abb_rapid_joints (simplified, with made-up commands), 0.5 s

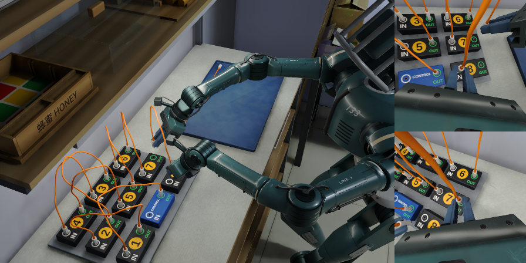R joints 88 13 -87 56 -114 57 34, 718 -56 930, 61 16 -77, 26 -97 1, 13. L joints 89 29 -89 72 -89 51 -3, 657 80 931, 45 -45 -77, -71 -71 1, 13. Torso joints 320. Base. Camera 602 1003 1882, -2 -76 -65, -100 3 0
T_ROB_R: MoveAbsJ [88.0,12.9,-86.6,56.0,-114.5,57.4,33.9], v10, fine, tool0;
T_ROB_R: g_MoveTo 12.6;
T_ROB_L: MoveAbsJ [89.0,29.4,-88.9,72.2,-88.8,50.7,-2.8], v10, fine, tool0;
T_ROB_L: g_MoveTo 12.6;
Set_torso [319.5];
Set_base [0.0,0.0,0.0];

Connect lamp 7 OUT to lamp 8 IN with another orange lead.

T_ROB_R: MoveAbsJ [85.4,10.2,-87.6,51.8,-115.8,54.2,33.2], v80, fine, tool0;
T_ROB_R: g_MoveTo 0.0;
T_ROB_L: MoveAbsJ [86.1,27.4,-89.6,69.0,-90.3,47.4,-3.6], v80, fine, tool0;
T_ROB_L: g_MoveTo 0.0;
Set_base [-0.1,0.0,0.0];
